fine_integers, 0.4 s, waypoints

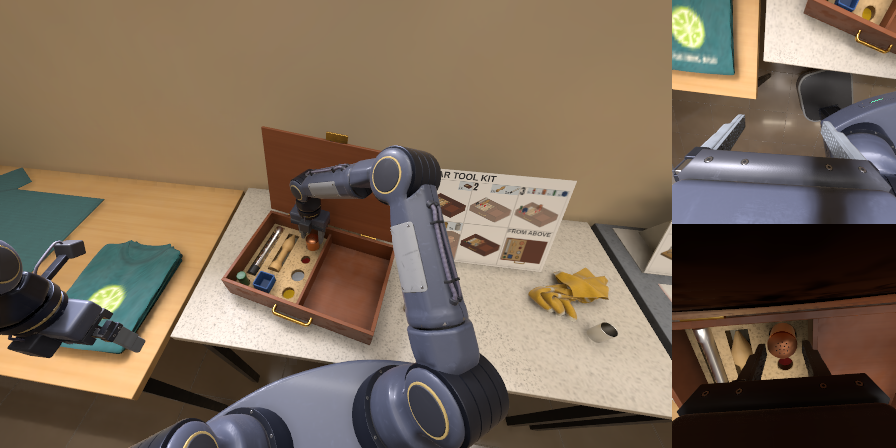R 570 -68 78, 0 0 -100, -55 -83 0, 51. L 272 331 301, 0 0 -100, -34 -94 0, 110. Base. Head -14 50. Camera 48 -17 765, 62 -16 -77, -24 -97 0
57049,-6797,7824,-30031,9098,-36,5066,27182,33069,30090,-30926,5467,15,11000,0,0,0,-2427,8730

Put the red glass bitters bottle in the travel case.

50513,-12390,12824,-30037,9108,-8,5066,27156,32974,30136,-30916,5465,0,11000,27,14,4,-2417,8730
